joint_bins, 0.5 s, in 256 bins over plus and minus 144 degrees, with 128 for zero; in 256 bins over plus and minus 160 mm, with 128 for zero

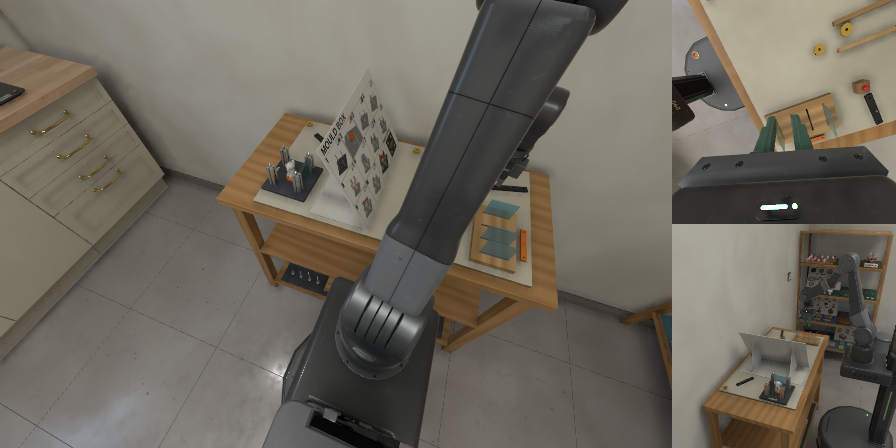R joints 12 28 98 1 54 -87, 458 -151 208, 0 1 -100, 96 -27 0, 22. Torso joints 498. Base. Camera -102 25 728, 53 20 -82, 35 -94 0

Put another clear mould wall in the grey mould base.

138 137 124 128 123 105 51 128 128 128 128
